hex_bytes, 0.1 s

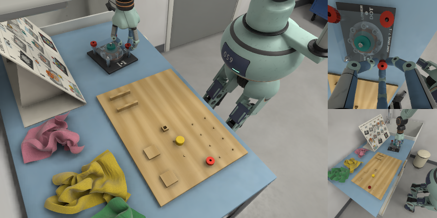R -104 540 753, 0 100 0, 96 0 29, 19, tips 0 -17 146, 15 9 146, -15 8 146. Base. Camera 606, 4 77 64, 100 -6 0

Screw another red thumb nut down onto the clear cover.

8058058038027FC7C4F908007DA80D84081A81A7CD83381A800800800
